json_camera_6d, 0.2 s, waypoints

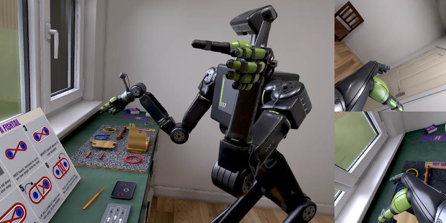R -332 -8 1309, -82 52 -23, -23 6 97, 96, tips 15 -10 124, 23 103 125, 6 103 126, -10 40 66, -21 39 59. L 80 -103 435, -90 -5 -44, -39 -38 84, 96, tips 15 12 123, 21 -106 124, 4 -106 125, -13 -107 122, -28 -104 102. Base. Camera 515, 10 -97 -24
{"right": {"position": [-0.332, -0.008, 1.309], "rotation": [-0.519, -0.852, -0.069, -0.235, 0.064, 0.970], "gripper": 0.096, "thumb": [0.015, -0.010, 0.124], "index": [0.023, 0.103, 0.125], "middle": [0.006, 0.103, 0.126], "ring": [-0.010, 0.040, 0.066], "little": [-0.021, 0.039, 0.059]}, "left": {"position": [0.080, -0.103, 0.435], "rotation": [0.208, -0.923, -0.323, -0.386, -0.381, 0.840], "gripper": 0.096, "thumb": [0.015, 0.012, 0.123], "index": [0.021, -0.106, 0.124], "middle": [0.004, -0.106, 0.125], "ring": [-0.013, -0.107, 0.122], "little": [-0.028, -0.104, 0.102]}, "base": [0.000, 0.000, 0.000]}

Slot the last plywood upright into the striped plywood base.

{"right": {"position": [-0.356, -0.003, 1.287], "rotation": [-0.682, -0.730, -0.044, -0.125, 0.057, 0.990], "gripper": 0.095, "thumb": [0.015, -0.009, 0.124], "index": [0.023, 0.103, 0.125], "middle": [0.006, 0.103, 0.125], "ring": [-0.010, 0.040, 0.066], "little": [-0.021, 0.039, 0.059]}, "left": {"position": [0.080, -0.103, 0.435], "rotation": [0.209, -0.923, -0.323, -0.385, -0.381, 0.840], "gripper": 0.096, "thumb": [0.015, 0.012, 0.123], "index": [0.021, -0.106, 0.124], "middle": [0.004, -0.106, 0.125], "ring": [-0.013, -0.107, 0.122], "little": [-0.028, -0.104, 0.102]}, "base": [0.000, 0.000, 0.000]}
